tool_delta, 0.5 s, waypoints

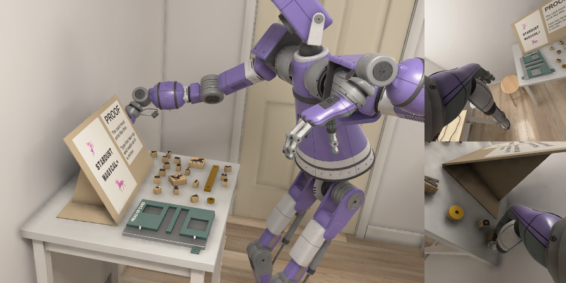R -332 723 1533, -36 93 11, -29 0 -96, 11, tips 15 29 124, 15 66 125, 6 43 74, -10 40 66. L 258 384 864, 0 100 0, 98 0 20, 96, tips 15 12 123, 21 -106 124, 4 -106 125, -13 -107 122. Base. Camera 747, 3 40 91, 100 -8 0

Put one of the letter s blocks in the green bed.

R494500485500500500489t501511497i501489497m500500497r500500497 Li500500500m500500500 B500500500
